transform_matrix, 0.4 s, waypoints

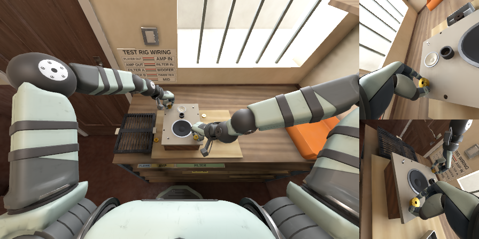R 381 -79 126, 0 1 -100, 79 61 1, 10, tips 13 24 104, 13 56 105, 6 38 52, -9 36 47. L 575 59 126, 0 1 -100, -66 75 1, 10, tips 14 -23 104, 13 -55 105, 6 -38 53, -8 -36 47. Base. Head 0 55. Camera 126 -1 636, 57 0 -82, 0 -100 0
right matrix: -0.608 0.794 0.000 0.381 0.794 0.608 0.011 -0.079 0.008 0.007 -1.000 0.126; gripper: 0.010; thumb: 0.013 0.024 0.104; index: 0.013 0.056 0.105; middle: 0.006 0.038 0.052; ring: -0.009 0.036 0.047
left matrix: -0.749 -0.663 -0.002 0.575 -0.663 0.749 0.012 0.059 -0.007 0.010 -1.000 0.126; gripper: 0.010; thumb: 0.014 -0.023 0.104; index: 0.013 -0.055 0.105; middle: 0.006 -0.038 0.053; ring: -0.008 -0.036 0.047
base: 0.000 0.000 0.000
head: 0.002 0.960

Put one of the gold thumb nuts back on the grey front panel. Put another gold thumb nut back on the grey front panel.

right matrix: -0.064 0.998 -0.004 0.380 0.998 0.064 0.009 -0.076 0.009 -0.003 -1.000 0.126; gripper: 0.000; thumb: 0.015 0.036 0.101; index: 0.014 0.044 0.102
left matrix: -0.992 -0.128 0.002 0.576 -0.128 0.992 0.006 0.059 -0.003 0.005 -1.000 0.125; gripper: 0.000; thumb: 0.014 -0.036 0.101; index: 0.015 -0.042 0.101; middle: 0.006 -0.037 0.054; ring: -0.008 -0.035 0.048
